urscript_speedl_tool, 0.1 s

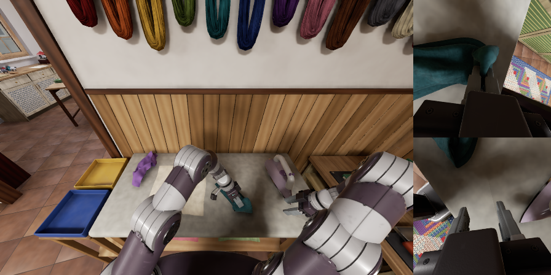R 382 665 297, -45 86 23, 47 1 88, 50. L 168 706 332, 52 81 -28, 16 -42 -89, 10. Base. Camera 1627, 0 63 77, 100 0 0

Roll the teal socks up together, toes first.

speedl(in_tool([0.000, 0.000, 0.000, 0.00, 0.00, 0.00]), a=5) # right
rq_move(121) # right
speedl(in_tool([0.011, -0.042, 0.005, -0.35, -0.01, -0.36]), a=5) # left
rq_move(233) # left
set_base([0.000, 0.000, 0.00])
